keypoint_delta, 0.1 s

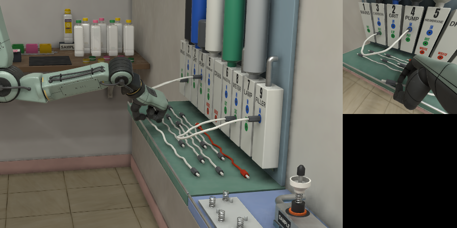R -68 518 1815, -16 88 45, 94 0 33, 0, tips 22 39 129, 26 59 130, 9 54 75, -14 52 67. Camera 552, 0 26 96, 100 -2 0

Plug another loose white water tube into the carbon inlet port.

R475469505513499510524499505t501507497i501494496m500500500r500500500
